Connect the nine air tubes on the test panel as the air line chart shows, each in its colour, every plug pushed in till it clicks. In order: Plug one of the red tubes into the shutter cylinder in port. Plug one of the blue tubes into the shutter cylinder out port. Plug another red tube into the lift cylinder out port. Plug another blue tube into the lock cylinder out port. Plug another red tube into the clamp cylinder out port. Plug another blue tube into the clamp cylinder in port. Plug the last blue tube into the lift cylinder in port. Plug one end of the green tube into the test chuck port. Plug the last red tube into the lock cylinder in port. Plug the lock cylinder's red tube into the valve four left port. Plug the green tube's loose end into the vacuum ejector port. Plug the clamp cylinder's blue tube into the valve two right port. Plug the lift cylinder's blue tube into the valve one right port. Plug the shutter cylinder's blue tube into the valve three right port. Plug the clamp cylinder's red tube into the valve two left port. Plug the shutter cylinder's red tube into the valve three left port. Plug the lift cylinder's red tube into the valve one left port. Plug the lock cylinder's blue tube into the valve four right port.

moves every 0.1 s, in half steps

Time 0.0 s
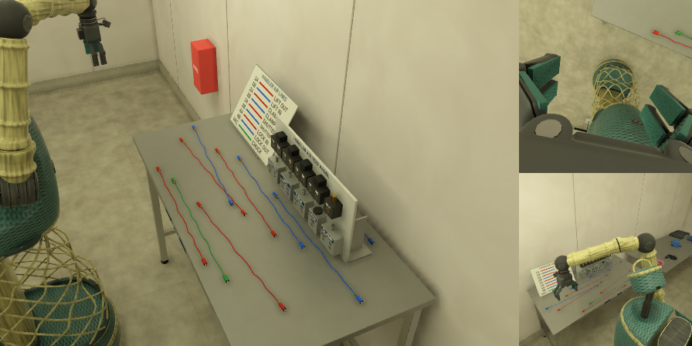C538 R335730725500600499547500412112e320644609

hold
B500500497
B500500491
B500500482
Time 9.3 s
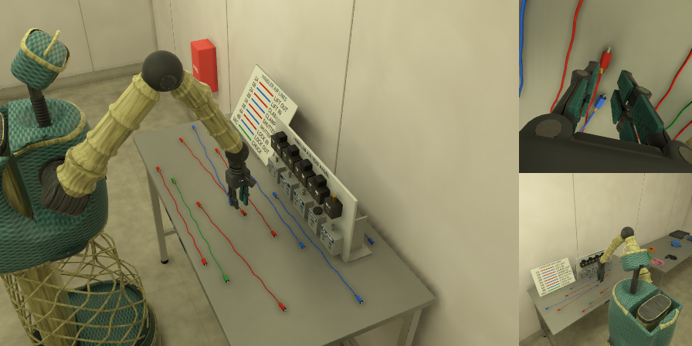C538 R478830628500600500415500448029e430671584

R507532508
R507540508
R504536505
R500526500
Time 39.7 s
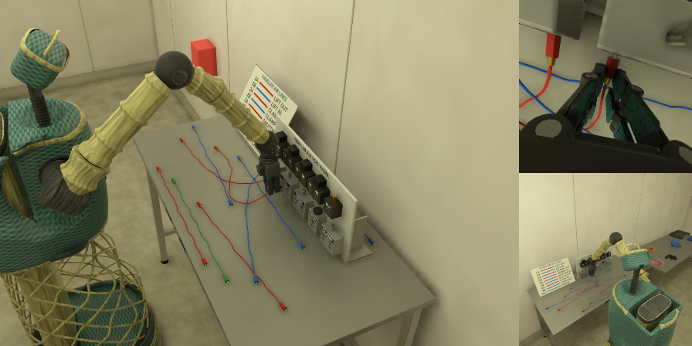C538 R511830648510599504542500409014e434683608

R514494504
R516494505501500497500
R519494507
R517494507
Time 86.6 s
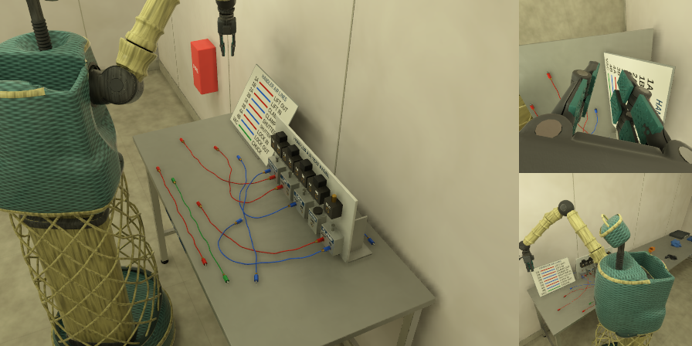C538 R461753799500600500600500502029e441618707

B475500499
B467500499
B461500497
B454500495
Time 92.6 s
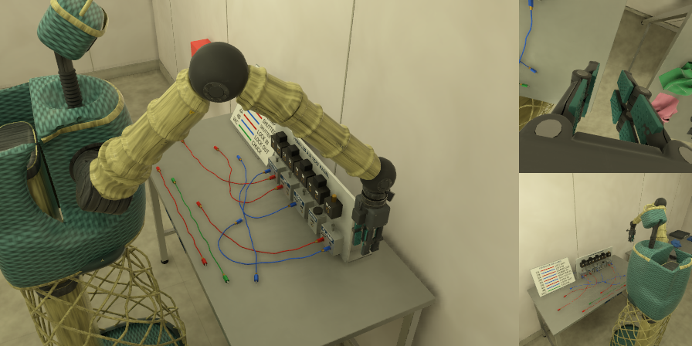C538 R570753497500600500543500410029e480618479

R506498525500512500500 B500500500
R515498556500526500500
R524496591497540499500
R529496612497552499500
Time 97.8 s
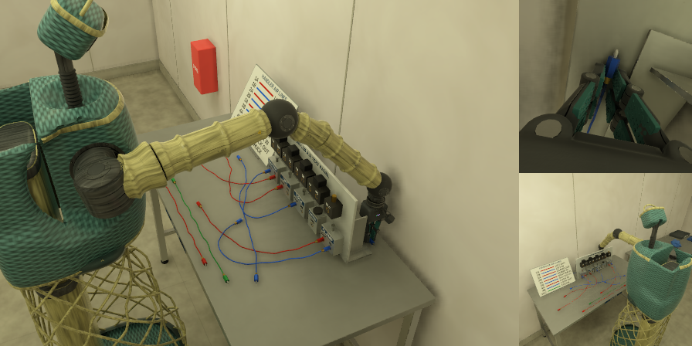C538 R597840593495600498409495459014e513703572

hold
R500486500
R500460500
R502428493
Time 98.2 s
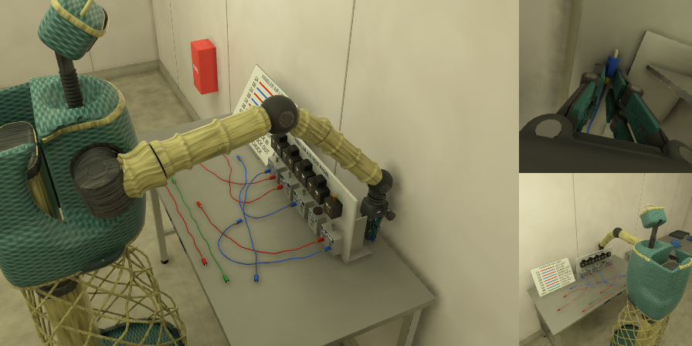C538 R598834593495600498409495459014e512699572

R503400482
R506382473
R510378465
R510380459
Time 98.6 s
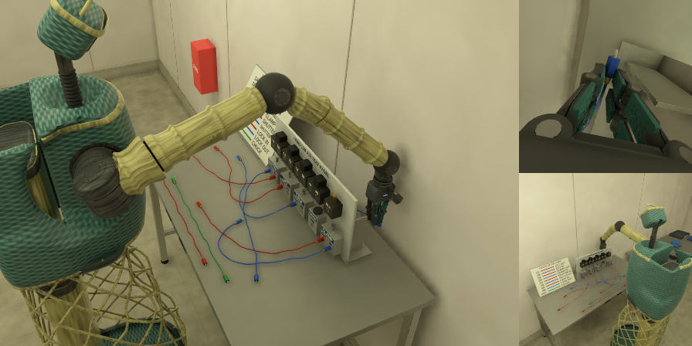C538 R599809586496600498409495458014e509680569

R512380457
R512380457
R512380457
R513378456
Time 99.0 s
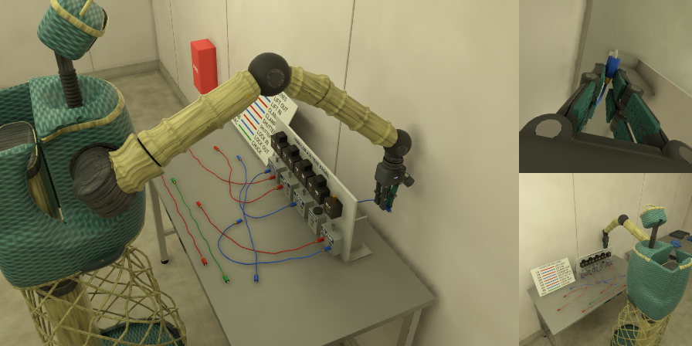C538 R602783577496600498409495458014e505663563

R513380456
R512380457
R512382457
R513380456
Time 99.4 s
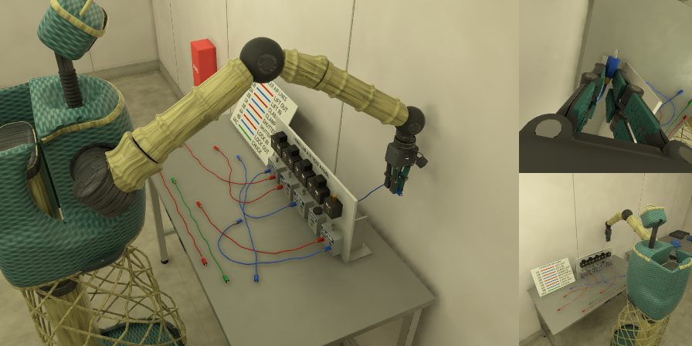C538 R605758568496600498409495458014e500649556

R512380457
R512380457
R512380457
R512382457
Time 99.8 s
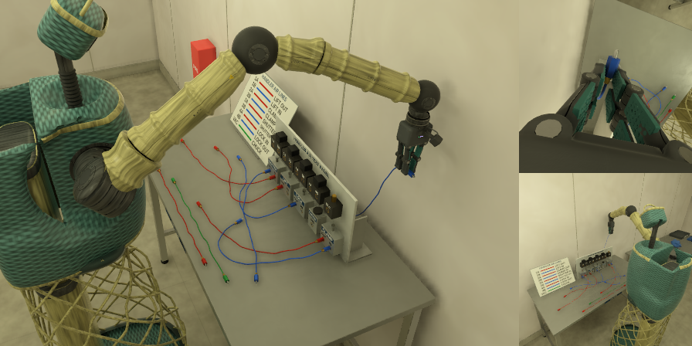C538 R607735559496600498409495458014e496639548

R512382457
R513382454
R514386450
R513392441
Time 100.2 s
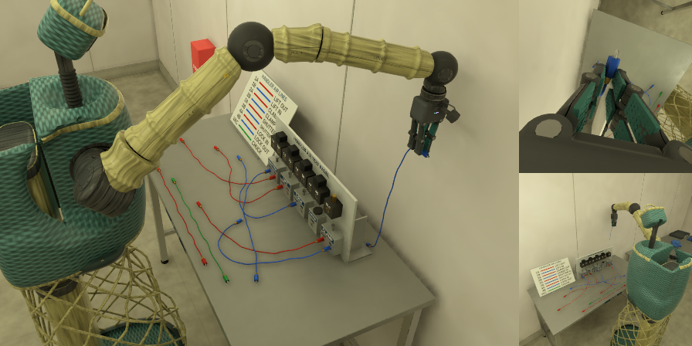C538 R611706547495600498409495458014e494633540

R516404430
R503430417497490499500
R480468408497470499500
R453494418497452497500
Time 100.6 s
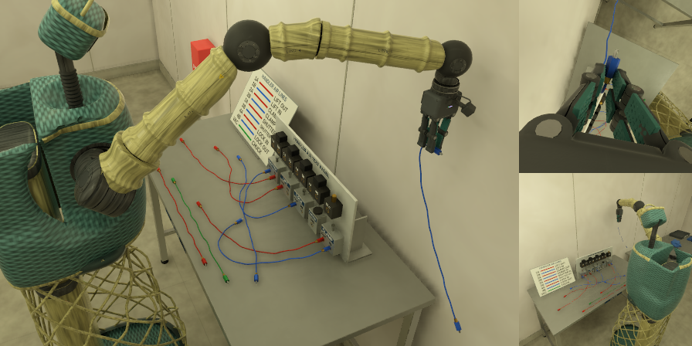C538 R609695529497600497417495445014e492627529

R437500440497444497500
R431498461496440495500
R430500470496438495500
R430502472499438496500
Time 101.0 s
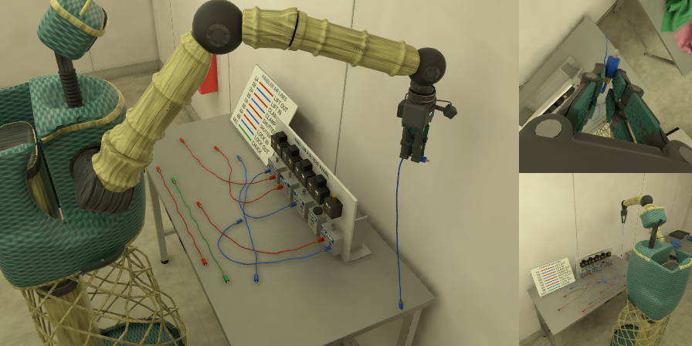C538 R595695520503600494449497414014e477612520

R432502469499440498500
R436500470501444496500
R444500476501452496500
R457500484499462498500
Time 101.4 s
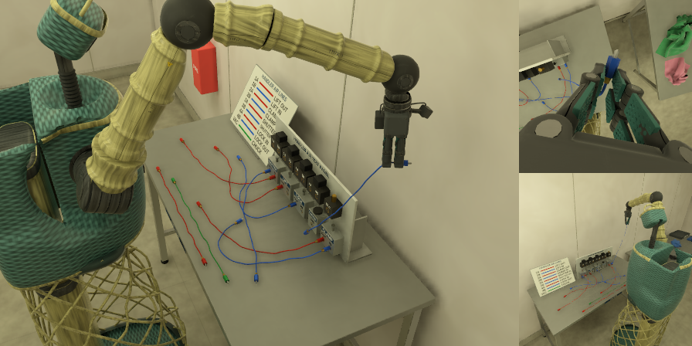C538 R582695514509600497486498401014e463603506

R472500490500474500500
R486500494500486500500
R493500498500494500500
hold
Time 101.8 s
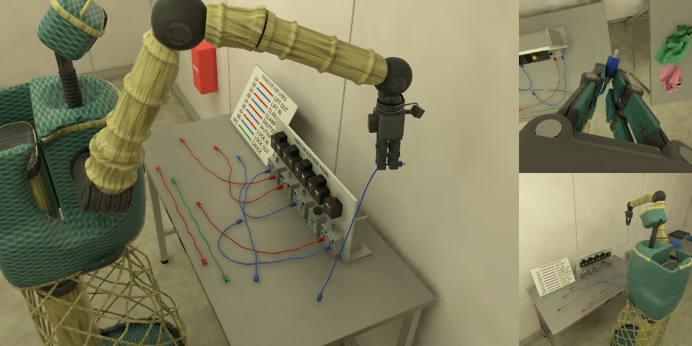C538 R579696512509600498496498400014e460601501

R499498503
hold
Re504502486
Re506508458
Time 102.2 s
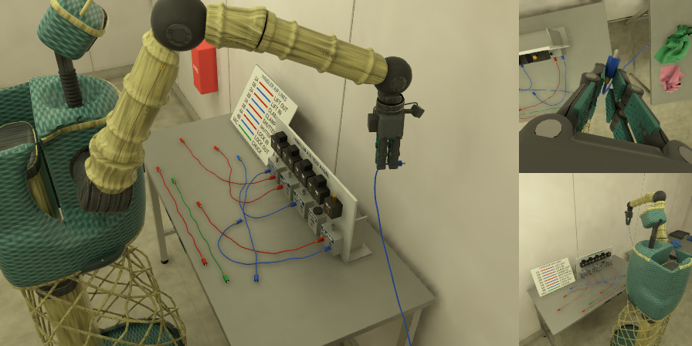C538 R579695513509600498496498400014e460601500

R499500498e507512437
Re509516430
Re511518429
Re514522431
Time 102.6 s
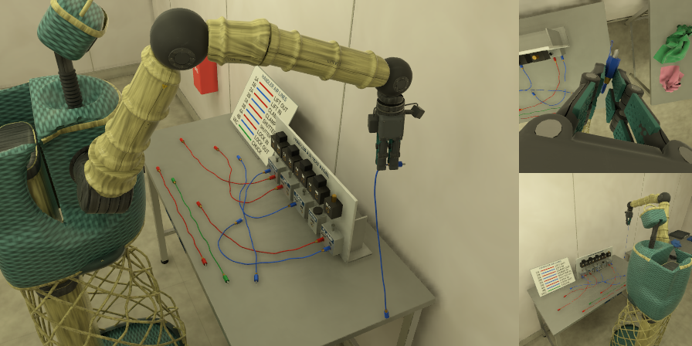C538 R579696512509600498496498400014e461604485

Re515524433
Re516528432
Re517532434
R500500500e520536435
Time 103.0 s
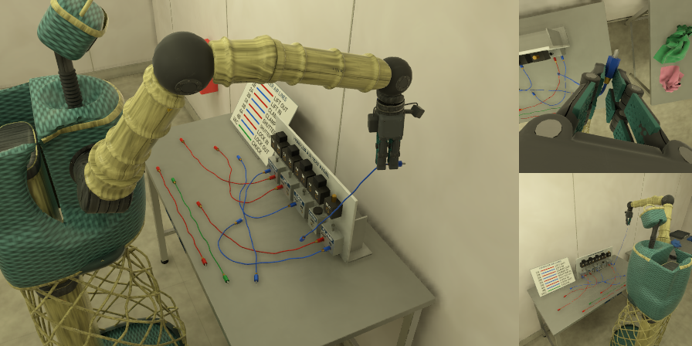C538 R579695512509600498496498400014e464610471

R501502502501500502500e520538437
Re521540441
Re519542442
Re520544443
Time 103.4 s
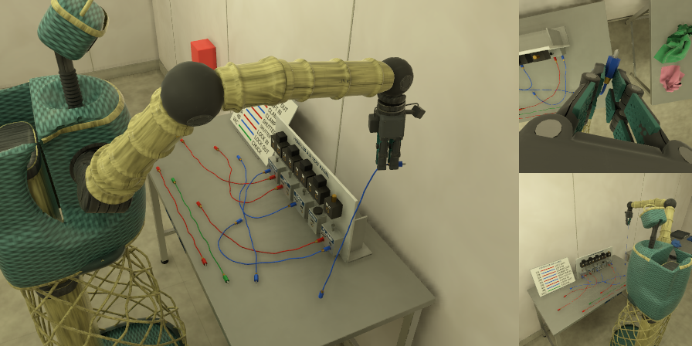C538 R579696513508600498496498400014e469619458

Re523548447
Re524550449
Re523552453
Re524554457
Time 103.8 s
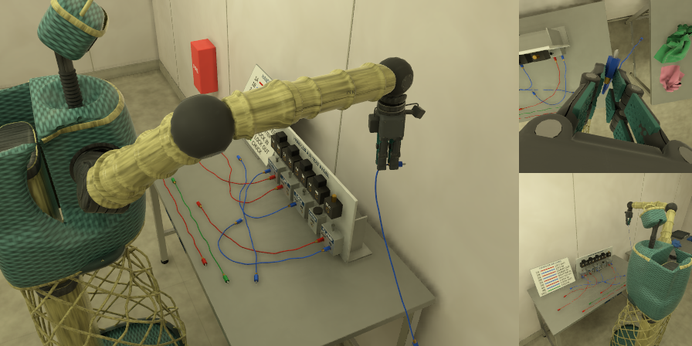C538 R579696512508600498496498400014e474629447

Re525554459
Re526554463
Re525556467
R499502503e525554471
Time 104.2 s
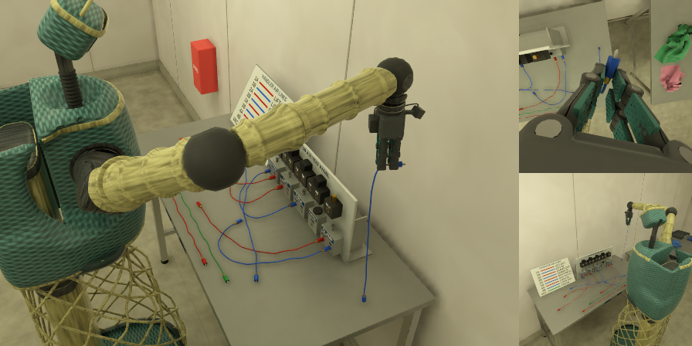C538 R579695512508600498496498400014e479641439

Re525554473
Re526556475
Re523554480
R494500502e519548481
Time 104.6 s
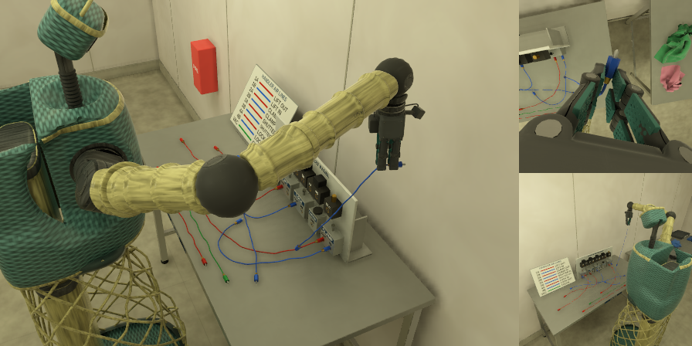C538 R579696512508600498496498400014e485653434

R475504500500492500500e502538472
R448508500501480497500e483530459
R413512498501468497500e466536439
R389518499501458497500e459546429
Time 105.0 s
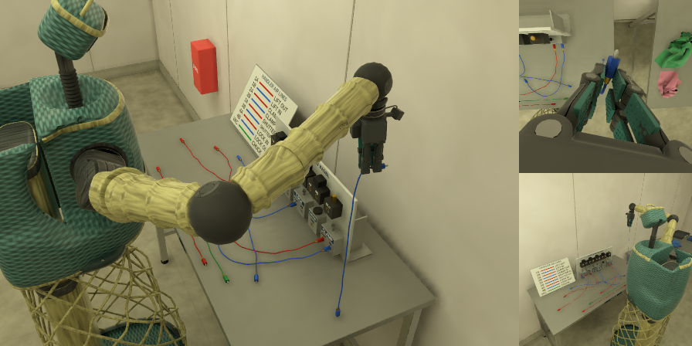C538 R565698512511599500514499401014e482661425

R384532511502458499500e465558434
R391548528503464501500e479558452
R406562548503472501500e492540475
R420572565501480502500e505518494
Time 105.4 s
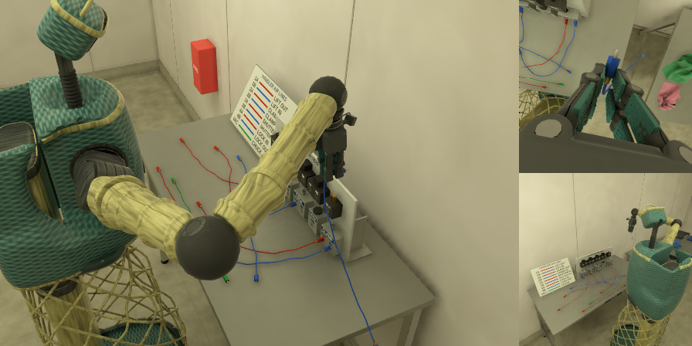C538 R543709519512599504537499407014e476672414

R433576575501488502500e517500514
R444580582503494501500e525490528
R452584586503496501500e530474541
R456584587
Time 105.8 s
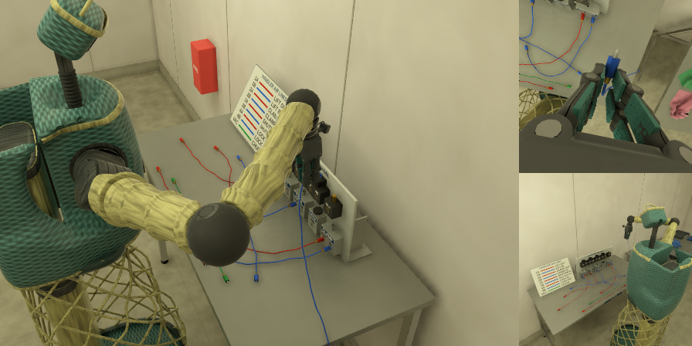C538 R532727536512599504542499409014e481669419

R458582587
R456584587
R456584587e551474576
R458584587e555480583
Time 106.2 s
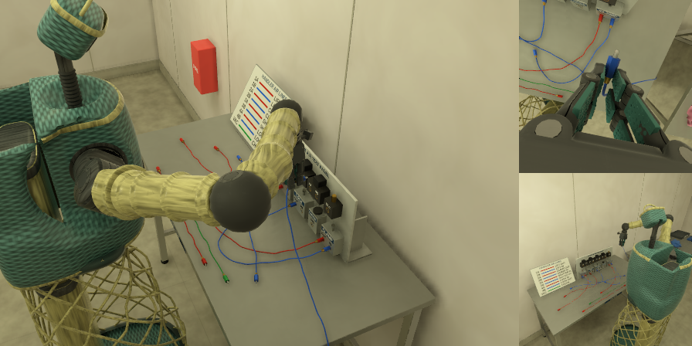C538 R522745554512599504542499409014e491662434

R459584588e558484593
R458584587e556488600
R458586587e556494606
R458584587e556502612
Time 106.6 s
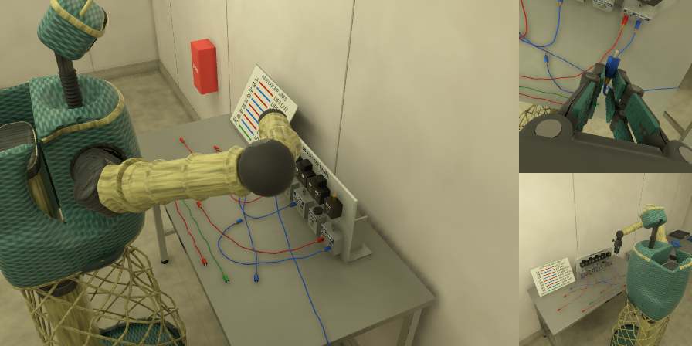C538 R514763572511599504542499409014e503659456

R458584587e554508619
R458586587e552514624
R458586587e548524625
R458584587e542530627
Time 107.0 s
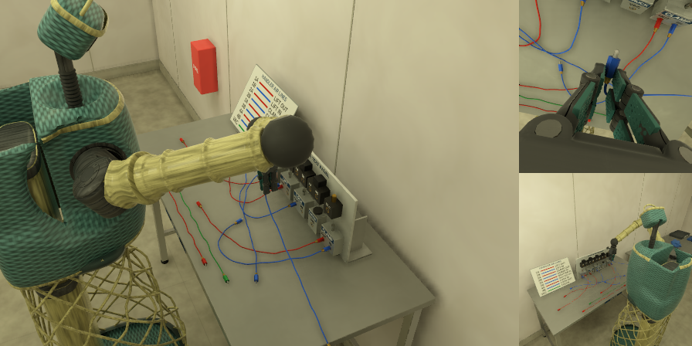C538 R505781590511599504542499409014e514661482

R458584587e536538629
R460584586e530546629
R462588585e525554626
R468590585e520560624
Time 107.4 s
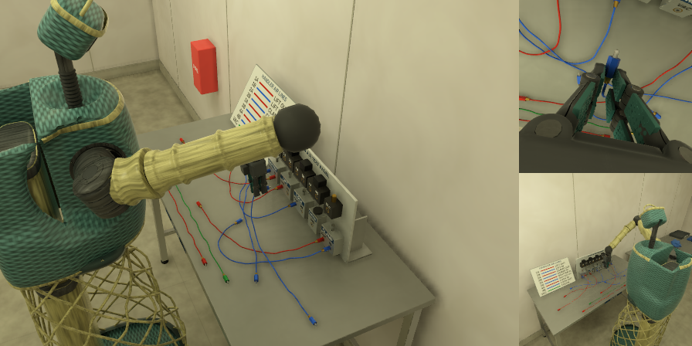C538 R496799609511599504542500409014e521670510

R478594584e515566615
R492594580e510572604
R511590570e507576584
R533580559e506566559
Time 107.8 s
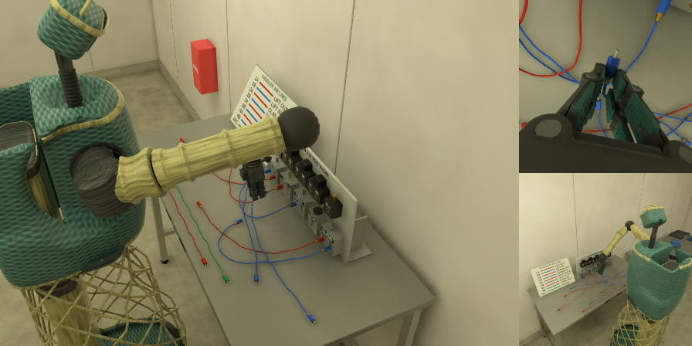C538 R496818625511599504542500409014e524685532

R548564546e504554539
R553550536e503544524
R550536526e502534518
R542528520e502528512
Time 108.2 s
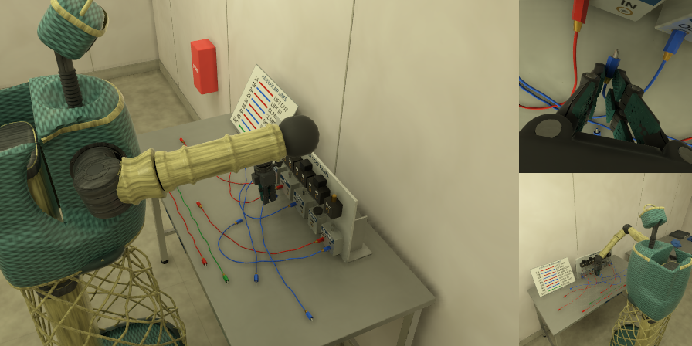C538 R506828632510599505542500409014e525695538

R531520513e502522506
R522512510
R510506505
hold
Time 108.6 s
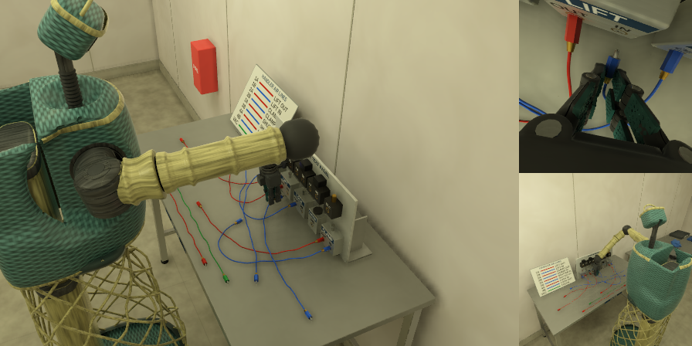C538 R511831634511599505542500409014e525698539

R500500500
hold
R500500500
Re489468524
Re476442551
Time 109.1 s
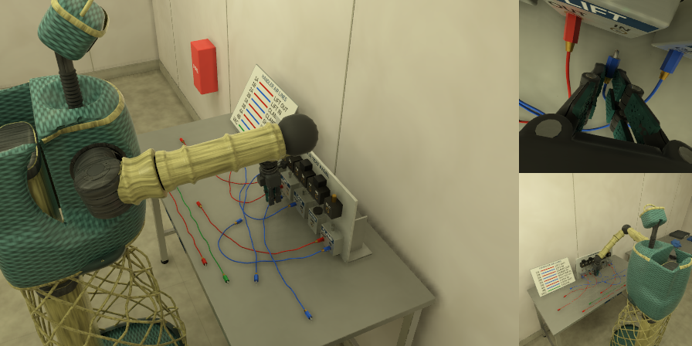C538 R511831634511599506542501409014e524696541

Re469432560
Re465436561
R500496500e462438560
Re459444563
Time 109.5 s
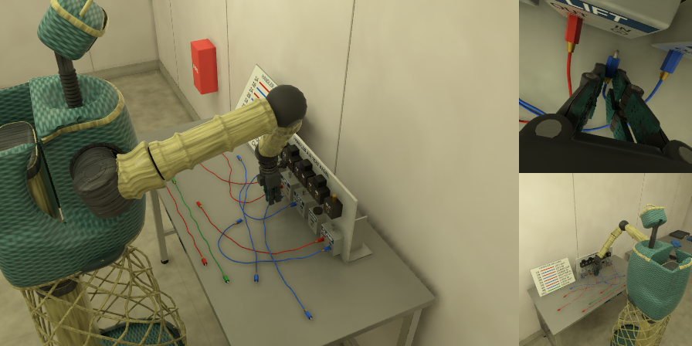C538 R511831634511599506542501409014e517682554

Re455448564
Re453456565
Re452458561
Re451464559
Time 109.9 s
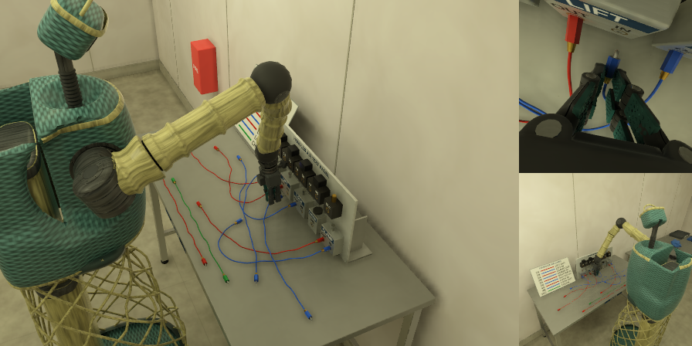C538 R511831634511599505541500409014e507671567

R500498500e453468557
Re455474552
Re457478549
hold
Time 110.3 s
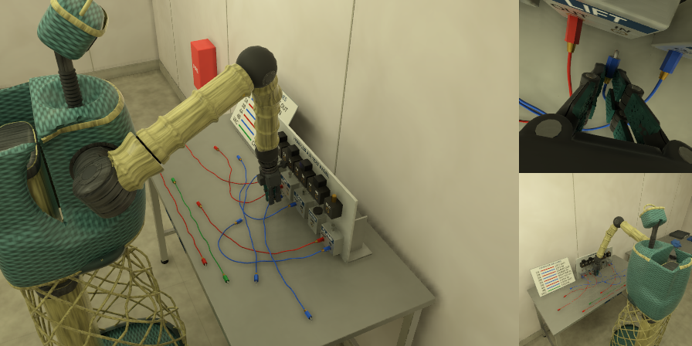C538 R511831634511599505541500409014e497665579

Re488498514
hold
hold
hold
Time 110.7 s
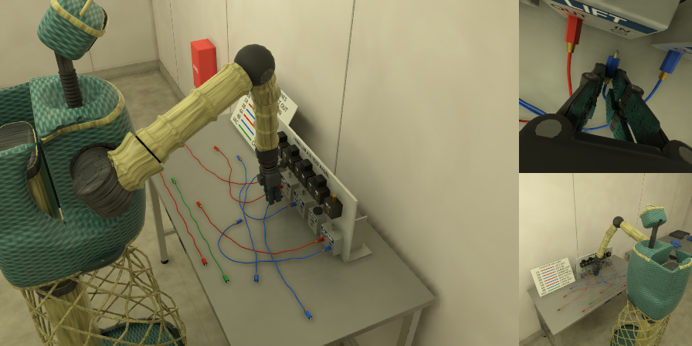C538 R511831634511599505541500409014e495664580

R499498503
R502498506
R507496508499498498500
R511496509
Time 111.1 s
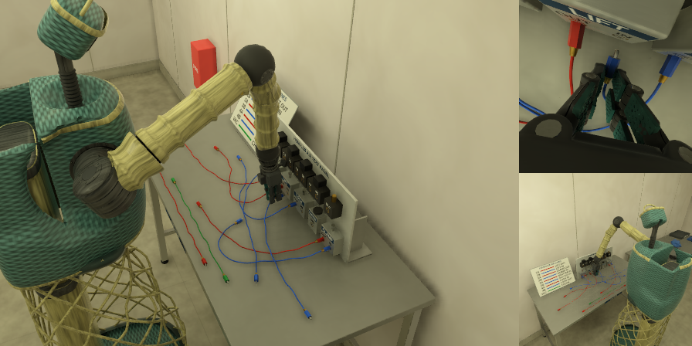C538 R511830635511599505542500409014e495665580

R514498510500500500500
R515500508
R514500504
R510498505
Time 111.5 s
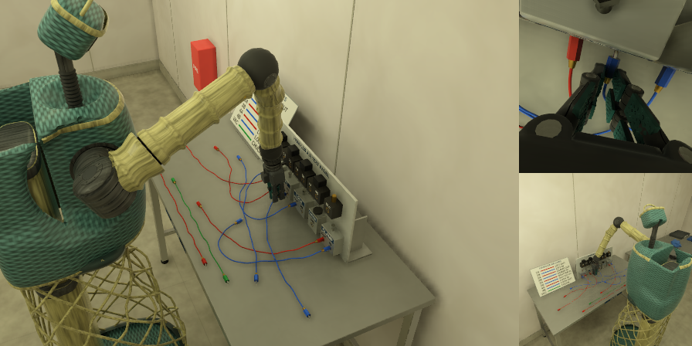C538 R515830637511599505542500409014e498666578

R510496505
R510494505
R513492507
R517492507
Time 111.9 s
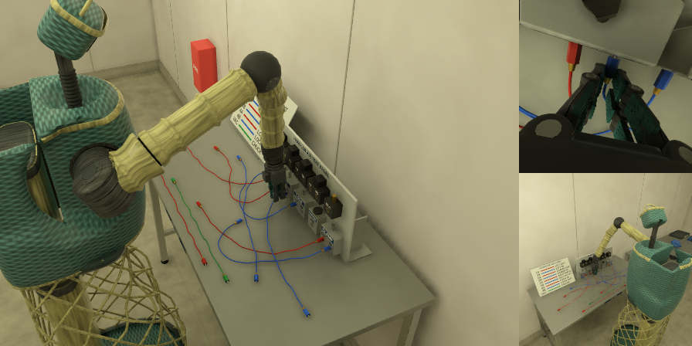C538 R515830637510599504542500409014e500668576

R519494509
hold
hold
R505496503
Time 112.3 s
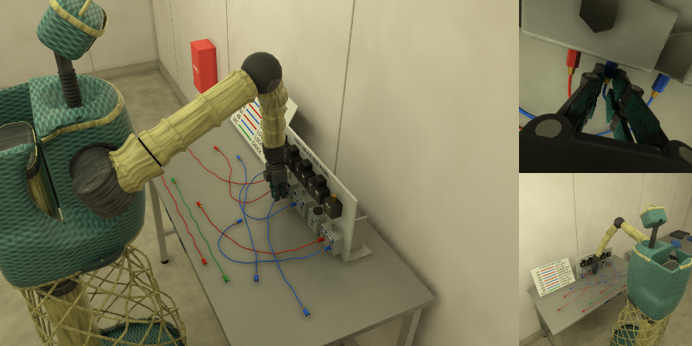C538 R516830637510599504542500409014e500668575

R500498500e490490507
R497498499
hold
hold
R500498500
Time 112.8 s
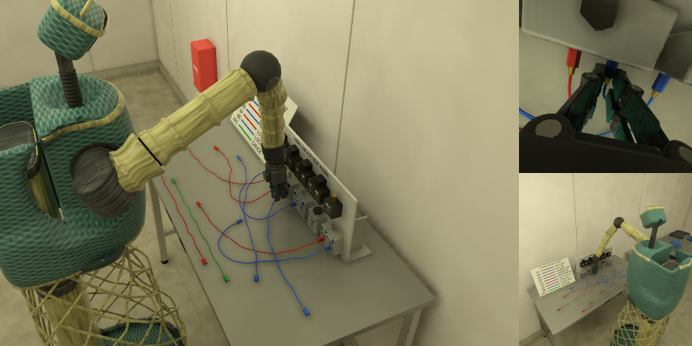C538 R516830637511599505542500409014e499667576

hold
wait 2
R500498500500500500515
hold
hold
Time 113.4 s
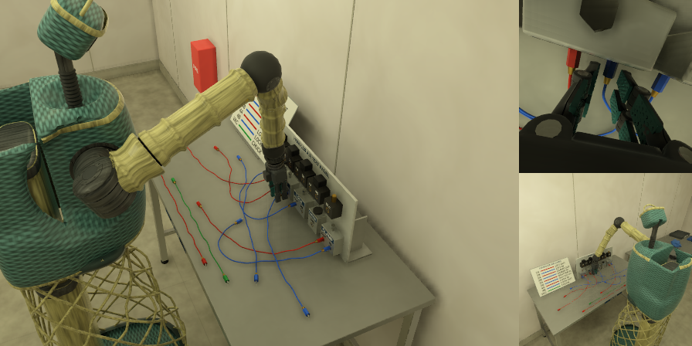C538 R516829637511599505542500409029e500667576

hold
R493492498
R481472491
R469444487
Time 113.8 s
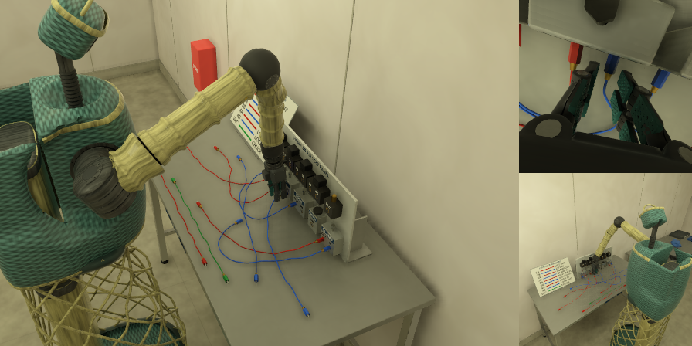C538 R515827637511599505542500409029e498664576

R457414482499500503500e478424465
R449394478497500505500e484416442
R449386476497500505500e488416428
R451384478496500508500
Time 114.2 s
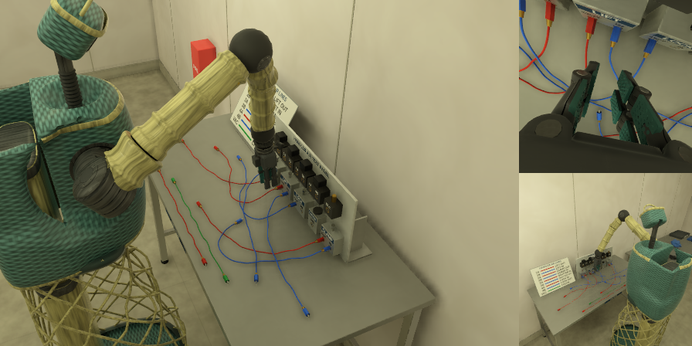C538 R505806632509599504542500409029e493646566

R450384480496500508500
R450384480496500508500e484432417
R450384480497500509500e488442414
R454392479497500509500e487448418
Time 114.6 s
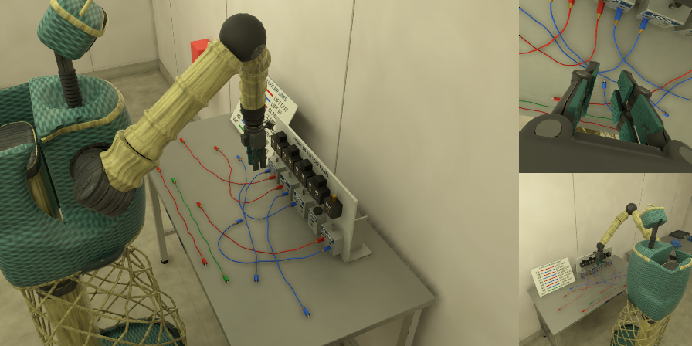C538 R494781628505600502542500409029e488630549

R460406481496500508500e487458431
R467426487e491472444
R477448493497500505500e494482462
R486468496e497490478
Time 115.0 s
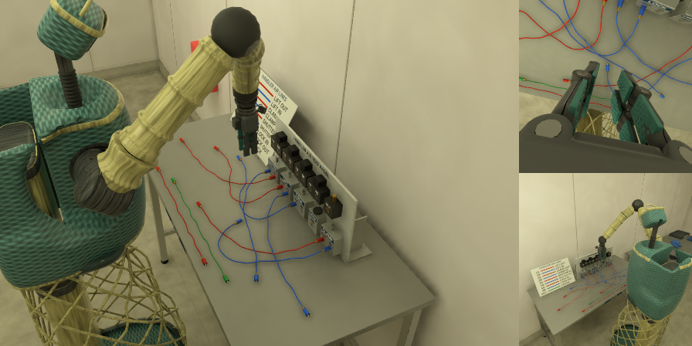C538 R488765624502600501542500409029e485623537

Re501498489
hold
R500500500
hold
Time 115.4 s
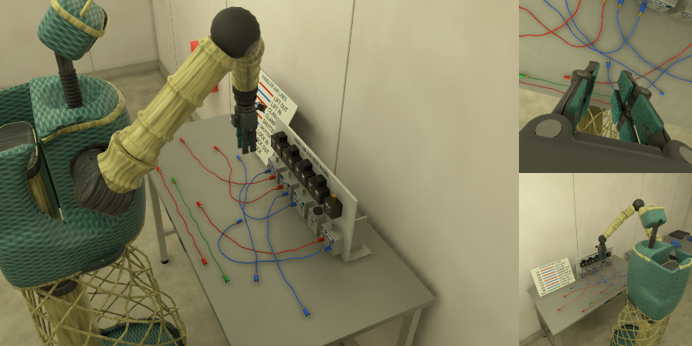C538 R486762624500600500542500409029e485622536

B500500498
B500500492
B500500482
B500500471
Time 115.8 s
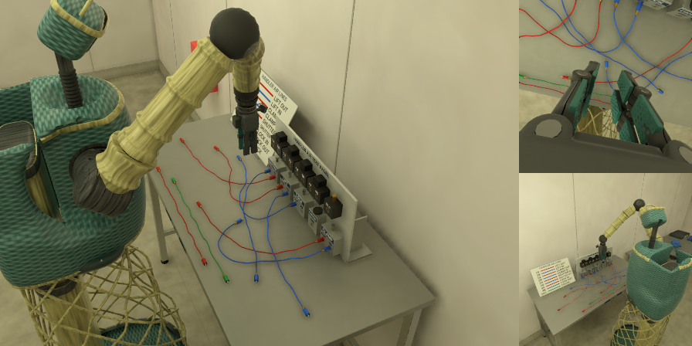C538 R488762621500600500540500408029e485622533

B500500460
R501498496 B500500451
B500500442
B499500435
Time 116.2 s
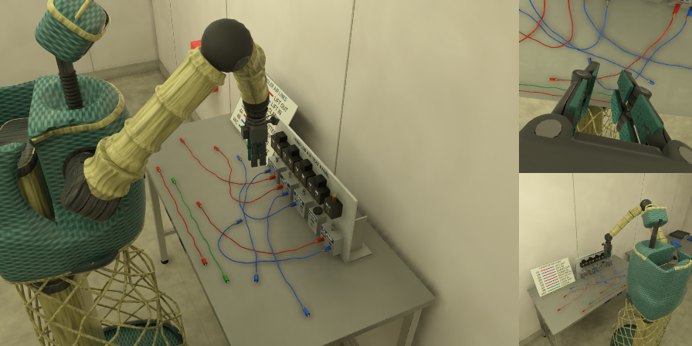C538 R497762601500600500526500403029e480622515

B499500430
B500500424
R499500498 B500500422
B499500421
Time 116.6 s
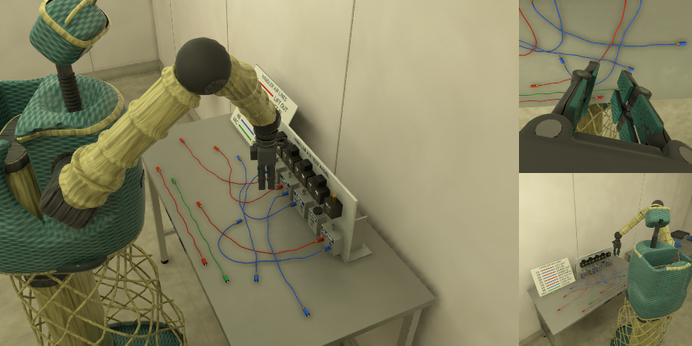C538 R504762570500600500504500400029e469622489

B499500421
B500500422
B500500426
B499500431
